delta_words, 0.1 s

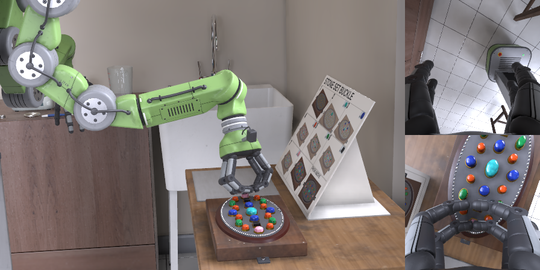R 89 487 1457, 17 91 -38, -91 0 -41, 2, tips 18 -11 131, 18 7 130, -18 7 127, -18 -6 127. L -460 456 2163, 0 100 0, 48 0 -88, 126, tips 18 74 147, 18 -74 147, -18 -74 147, -18 74 147. Base. Camera 541, -1 23 97, 100 4 0

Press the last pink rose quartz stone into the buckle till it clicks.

R left 6 up 16 away 6 tipnear 6 ccw 1 tipright 2 open 44t500479501i500525501m500526504r500473503 L right 2 up 1 near 1 tipaway 0 B500500500
